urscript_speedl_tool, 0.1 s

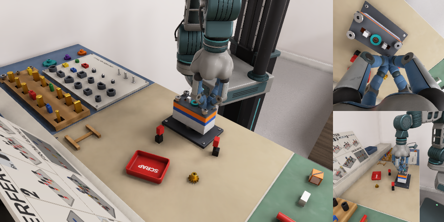R 124 401 584, 0 100 0, 62 0 -79, 0, tips 0 -9 155, 9 0 156, 0 9 156, -9 0 156. Base. Camera 537, 2 60 80, 100 -3 0

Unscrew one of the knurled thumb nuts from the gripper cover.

speedl(in_tool([-0.003, -0.005, -0.002, -0.04, -0.02, 2.13]), a=5)
rq_move(255)
set_thumb([0.000, -0.052, 0.041])
set_index([0.081, 0.000, 0.070])
set_middle([0.000, 0.081, 0.070])
set_ring([-0.081, 0.000, 0.070])
set_base([0.000, 0.000, 0.00])
